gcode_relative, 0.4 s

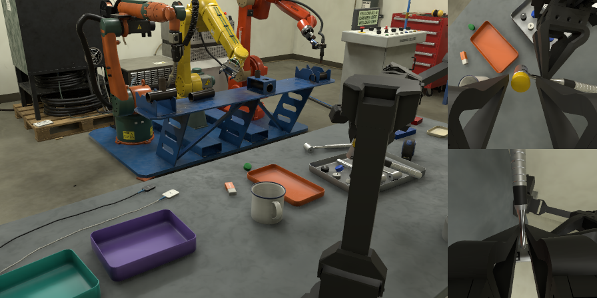R 236 67 173, -41 85 -33, -37 17 91, 7. L 248 100 211, 39 -22 -89, -80 -57 -21, 37. Camera -165 997 582, 64 -66 -39, -72 -70 1

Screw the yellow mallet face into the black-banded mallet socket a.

T1 G91 G1 X0.0 Y0.0 Z0.0 A0.0 B0.0 C0.0 S0.0
T2 G91 G1 X-0.5 Y3.0 Z-0.7 A-9.1 B9.0 C27.2 S36.7
